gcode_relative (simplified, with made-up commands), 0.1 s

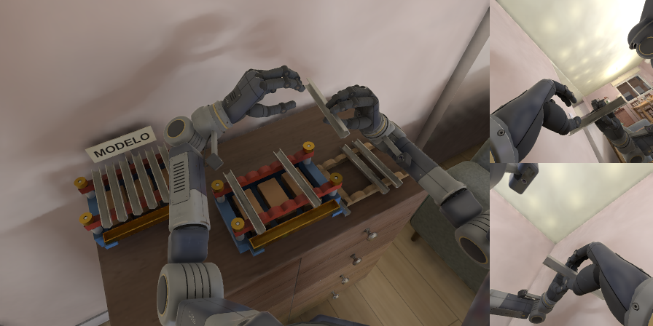R 427 -143 1165, 26 95 19, -5 -18 98, 15, tips 16 31 124, 24 61 125, 7 61 125, -10 42 56, -22 42 51. L 487 -89 1199, -27 -93 -26, 7 25 -97, 29, tips 15 -25 124, 23 -68 126, 7 -69 125, -10 -40 66, -21 -39 60. Base. Camera 115 224 1588, 56 -28 -78, -53 -85 -7

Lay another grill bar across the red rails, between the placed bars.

T1 G91 G1 X1.2 Y1.1 Z4.4 A2.2 B-0.6 C-0.2 S0.3
T2 G91 G1 X-1.3 Y-3.6 Z-0.9 A0.0 B0.0 C0.0 S29.0
